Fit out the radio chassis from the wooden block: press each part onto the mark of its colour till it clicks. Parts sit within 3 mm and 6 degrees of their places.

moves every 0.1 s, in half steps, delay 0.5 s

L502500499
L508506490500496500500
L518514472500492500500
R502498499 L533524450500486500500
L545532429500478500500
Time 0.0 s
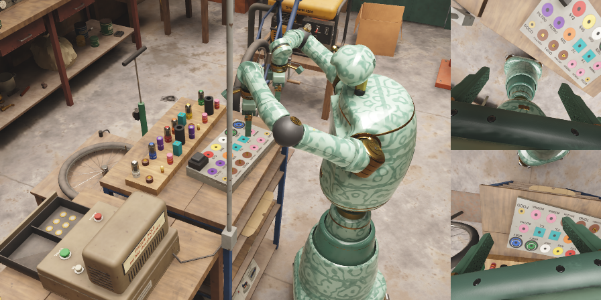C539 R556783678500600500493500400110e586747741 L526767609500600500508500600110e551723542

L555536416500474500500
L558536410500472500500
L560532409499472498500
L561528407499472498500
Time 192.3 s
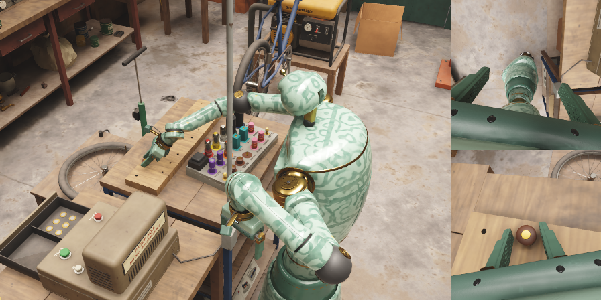C539 R417837636435576503504500600034e519774657 L516767470500600500428500569110e571747438

R500436500
R502410499
R526410500499492498500
R565430505499478498500
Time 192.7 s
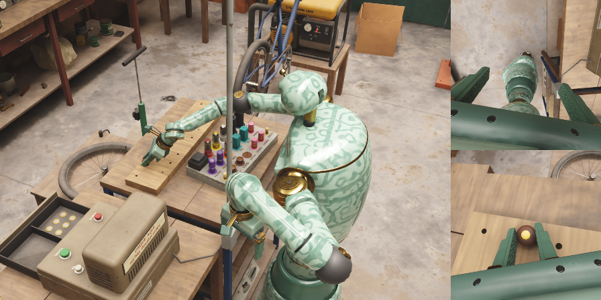C539 R417837636435576502504500600029e519774657 L516767470500600500428500569110e571747438

R597458508500468500500
R613472509500464500500
R617482508499462498500e583478590
R617486508499462498500e588482581
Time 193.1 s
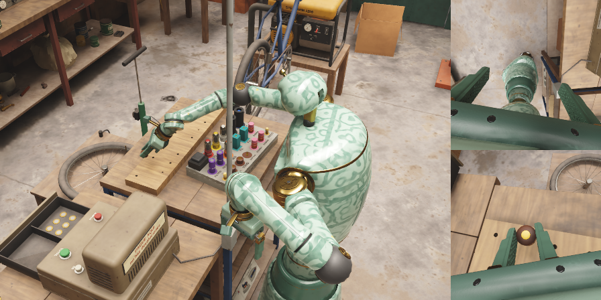C539 R419821636435576501502500600029e521764663 L516767470500600500428500569110e571747438

R619488507499462498500e591488571
R619490507499462498500e595494563
R620492508499462498500e594500553
R620492508499460498500e601502549
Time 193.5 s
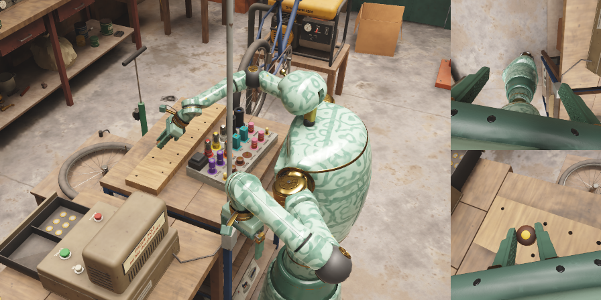C539 R441814638436576486478500598029e536757684 L516767470500600500428500569110e571747438

R620494508499460498500e602502540
R620494508499462498500
R620496508499462498500
R622500507499460498500
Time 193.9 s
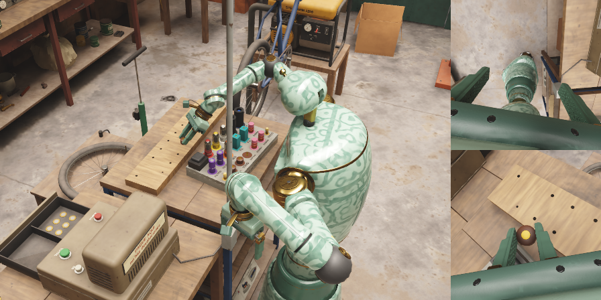C539 R462811640441576472457500590029e551756695 L516767470500600500428500569110e571747438

R620500508500460500500
R621502510500462500500
R619512509499464498500
R610526508499464498500
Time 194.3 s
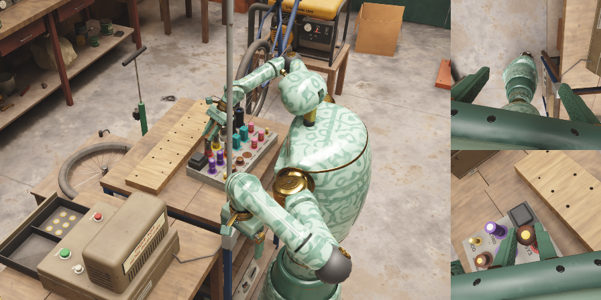C539 R487810642451576457434500575029e572756704 L516767470500600500428500569110e571747437

R582546508499472498500
R539568505
R510570503
R500554500502500499500
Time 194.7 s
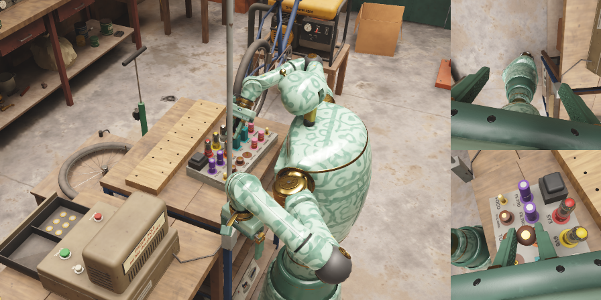C539 R514810645465576445415499553029e600761705 L516767470500600500428500569110e571747437

R501530502
R501512502
hold
hold
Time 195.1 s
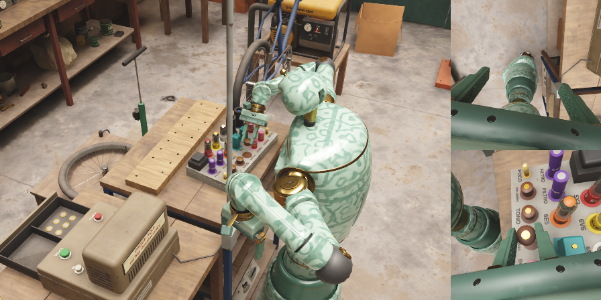C539 R525820646473575440409500542029e607763704 L516767470500600500428500569110e571747437

hold
R500508497
R500518497
R499528498
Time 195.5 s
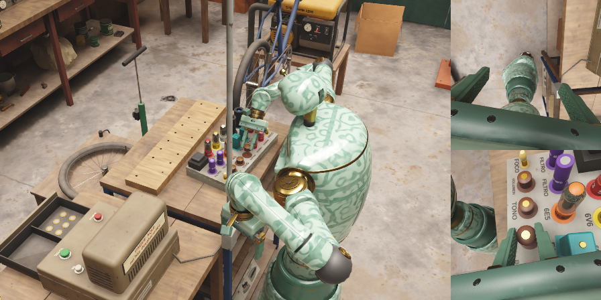C539 R525826646473576441409500542029e605764705 L516767470500600500428500569110e571747437

R500530500
R500520500
hold
R500504500
hold
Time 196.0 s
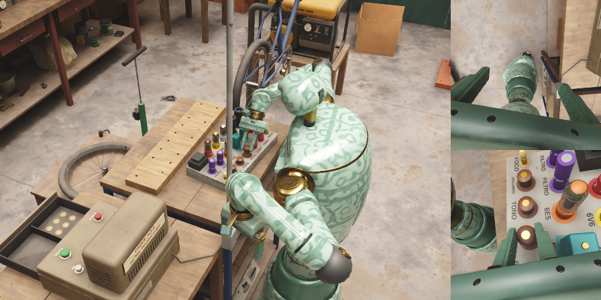C539 R525828645473576441409500542029e604764705 L516767470500600500428500569110e571747438

hold
R499512498
R499520496
R499524496
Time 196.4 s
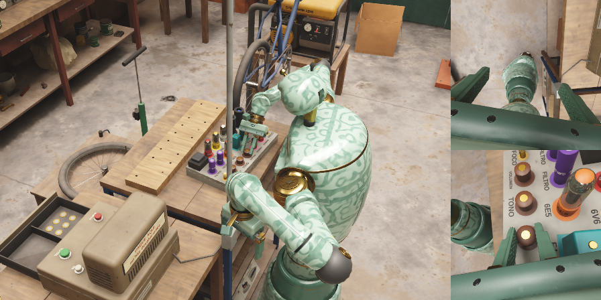C539 R525832645473576440409500542029e603764705 L516767470500600500428500569110e571747437

R498526494
R498516497
R499508498
R499506498
hold
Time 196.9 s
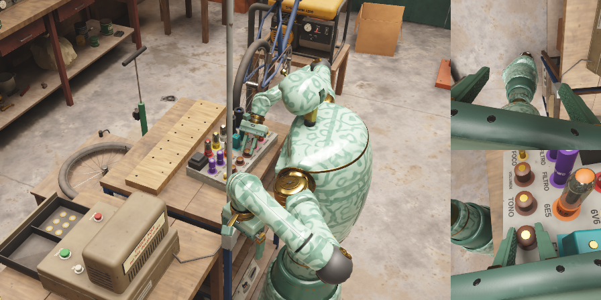C539 R525832645472575440409499542029e603765705 L516767470500600500428500569110e571747437

hold
R500500500
R500494500
hold
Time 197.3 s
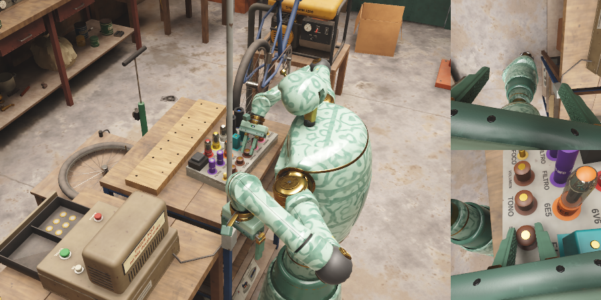C539 R525833645472575440409500542029e603765705 L516767470500600500428500569110e571747437

R500492500
hold
hold
R500492500500500500510
hold
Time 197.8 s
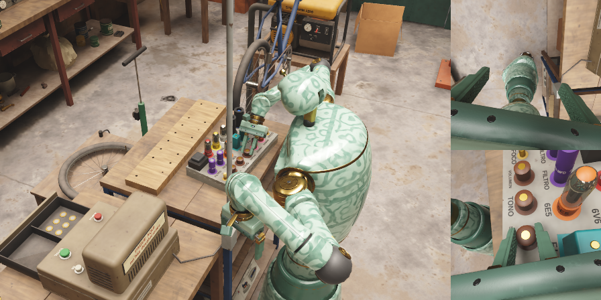C539 R525833645472576441409500542029e603765705 L516767470500600500428500569110e571747437

hold
hold
R501490502
R501470502
R502442499
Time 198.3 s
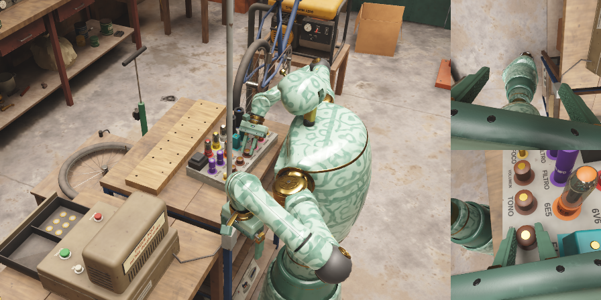C539 R525832645472576441409500542037e603765705 L516767470500600500428500569110e571747438

R502420499
R502404499500498500540
R502396499499498498540
R502396499499500498540
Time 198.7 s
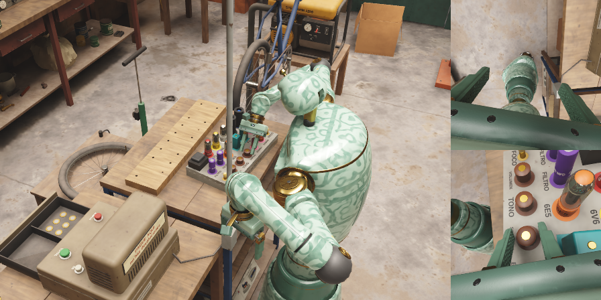C539 R525831646473576441409500542039e603764705 L516767470500600500428500569110e571747438

R500402497498500501533
R500418497
R500438500
R500460500
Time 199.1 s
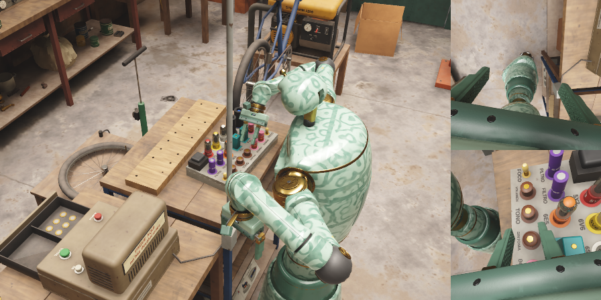C539 R525815646473576441409500542047e607762704 L516767470500600500428500569110e571747437

hold
hold
R500500500
hold
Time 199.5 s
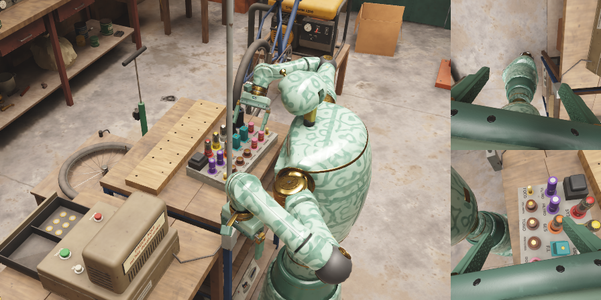C539 R525795645472576441409500542110e608760704 L516767470500600500428500569110e571747437

hold
hold
hold
hold
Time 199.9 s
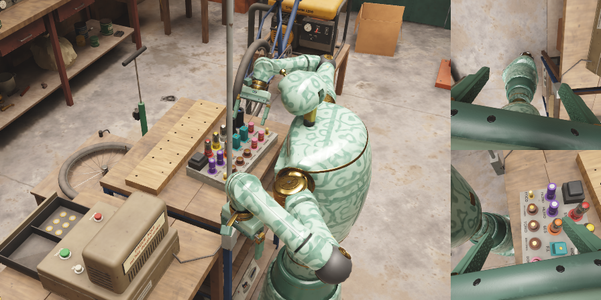C539 R525790645472576441409500542110e608760704 L516767470500600500428500569110e571747437

hold
hold
hold
hold
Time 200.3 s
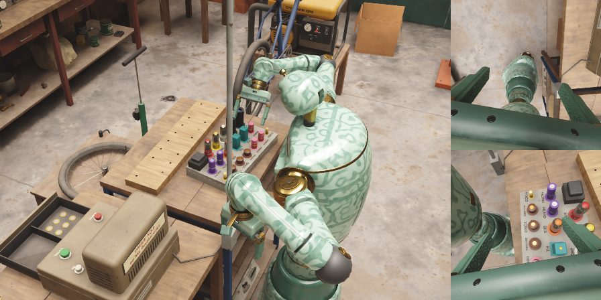C539 R525790645472576441409500542110e608760704 L516767470500600500428500569110e571747437

hold
hold
hold
hold
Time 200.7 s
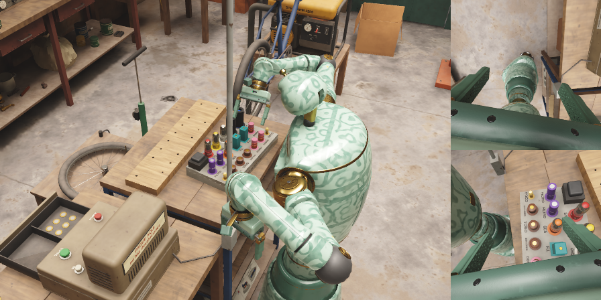C539 R525790645472576441409500542110e608760704 L516767470500600500428500569110e571747437

done
